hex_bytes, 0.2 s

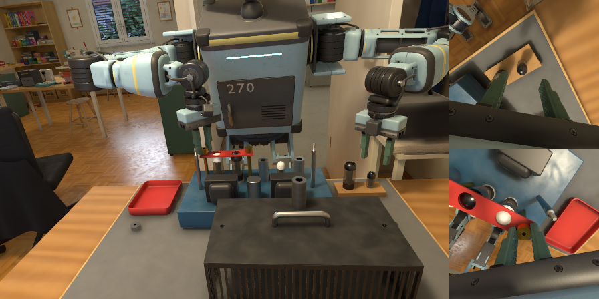R -91 328 751, 0 100 0, -82 0 -58, 21. L 384 383 717, 0 100 0, 62 0 -78, 50. Base. Camera 691, -4 41 91, 100 9 0

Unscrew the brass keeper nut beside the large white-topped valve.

80080180081680A498FFF8008008008008008008B2800800800
